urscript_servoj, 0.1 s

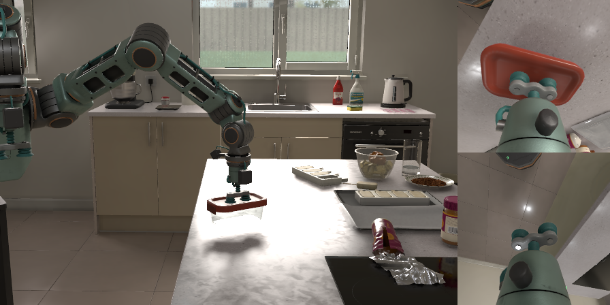R joints 133 -6 62 74 71 -50 -12, 526 22 269, 0 0 -100, 0 100 0, 40. L joints 124 22 -52 91 -38 -30 -30, 424 617 56, 1 1 -100, 5 100 1, 0. Torso joints 717. Camera 1616 -192 489, -82 54 -20, 55 84 0
servoj([2.3232, -0.1109, 1.0778, 1.2874, 1.2437, -0.8749, -0.2168]) # right
rq_move(0) # right
servoj([2.1607, 0.3850, -0.9143, 1.5922, -0.6582, -0.5211, -0.5218]) # left
rq_move(255) # left
set_torso([0.717])

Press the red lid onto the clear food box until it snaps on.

servoj([2.3251, -0.1158, 1.0742, 1.2799, 1.2448, -0.8811, -0.2214]) # right
servoj([2.1602, 0.3785, -0.9153, 1.6047, -0.6546, -0.5106, -0.5253]) # left
set_torso([0.716])
